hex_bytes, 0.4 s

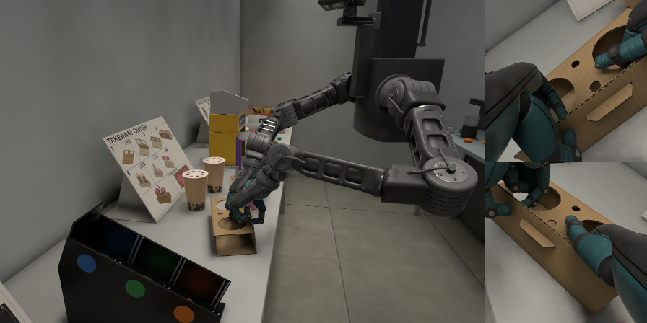R 25 455 930, 27 94 -22, -85 13 -51, 0, tips 54 105 72, 21 103 125, 0 87 123, -12 102 123. L 12 434 800, 5 100 0, 100 -5 2, 6, tips 17 -27 107, 19 -52 107, 7 -44 63, -10 -42 56. Camera 1246, 0 30 96, 100 0 0

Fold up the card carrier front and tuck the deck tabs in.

801800800800800800FFF8008008008008008008008008007F98417CC80280B801800800800FFF800800800800800800800800800800800800
